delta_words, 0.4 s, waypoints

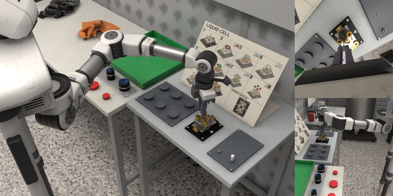R 176 914 1004, 0 100 1, 27 1 -96, 10. Base. Camera 1006, -3 64 76, 100 4 0

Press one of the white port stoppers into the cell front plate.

R down 9 ccw 5 close 10 B500500500
